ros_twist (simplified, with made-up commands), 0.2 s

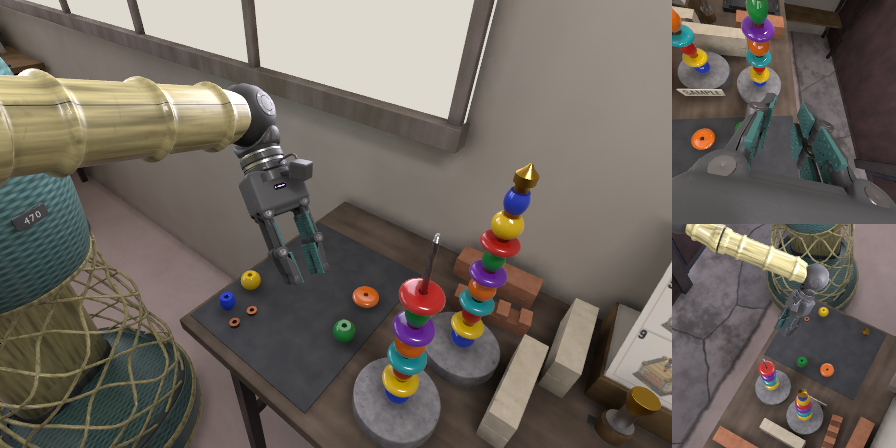R 734 20 228, 53 -39 -75, -60 -80 0, 30. Camera 895 -329 605, -24 75 -61, 94 33 3

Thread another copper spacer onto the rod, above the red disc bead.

twist: {linear: {x: -0.192, y: 0.014, z: -0.143}, angular: {x: 0.01, y: 0.00, z: -0.42}}
gripper: {position: 0.030}
